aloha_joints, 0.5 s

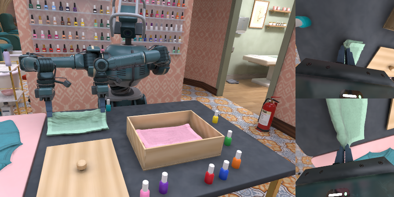R joints 115 91 -106 116 -90 91 -65, 369 -431 64, 14 0 -99, 99 0 14, 5. L joints 108 -23 -99 68 -77 81 -1, 374 -206 65, 14 0 -99, 99 0 14, 4. Torso joints 253. Base. Camera 1228 -307 457, -87 33 -36, 33 94 6
[1.876, -0.394, -1.734, 1.194, -1.339, 1.417, -0.015, 0.04, 2.001, 1.595, -1.852, 2.031, -1.577, 1.582, -1.131, 0.04, 0.253, 0.000, 0.000, 0.000]

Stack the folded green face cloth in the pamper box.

[1.983, -0.359, -1.672, 1.119, -1.331, 1.498, -0.114, 0.00, 2.086, 1.472, -1.771, 1.935, -1.514, 1.647, -1.108, 0.00, 0.254, 0.000, 0.000, 0.000]
